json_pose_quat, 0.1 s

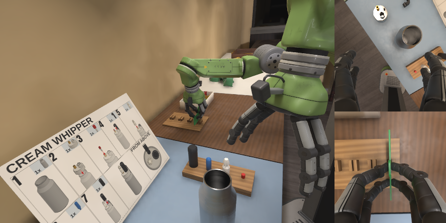R 430 -406 68, -23 -20 -95, -65 76 0, 0, tips 18 -6 146, 18 6 146, -18 7 146, -18 -6 145. L 569 125 259, 26 3 -97, 10 -99 0, 126, tips 18 74 147, 18 -74 147, -18 -74 147, -18 74 147. Base. Camera 812 325 506, -27 -85 -45, -93 36 -11
{"right": {"position": [0.430, -0.406, 0.068], "rotation": [0.143, 0.344, -0.927, 0.054], "gripper": 0.000, "thumb": [0.018, -0.006, 0.146], "index": [0.018, 0.006, 0.146], "middle": [-0.018, 0.007, 0.146], "ring": [-0.018, -0.006, 0.145]}, "left": {"position": [0.569, 0.125, 0.259], "rotation": [0.007, -0.990, -0.050, -0.132], "gripper": 0.126, "thumb": [0.018, 0.074, 0.147], "index": [0.018, -0.074, 0.147], "middle": [-0.018, -0.074, 0.147], "ring": [-0.018, 0.074, 0.147]}, "base": [0.000, 0.000, 0.000]}

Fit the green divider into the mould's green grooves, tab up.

{"right": {"position": [0.426, -0.411, 0.105], "rotation": [0.143, 0.347, -0.925, 0.054], "thumb": [0.018, 0.019, 0.131], "index": [0.018, -0.030, 0.121], "middle": [-0.018, -0.027, 0.122], "ring": [-0.018, 0.027, 0.123]}}
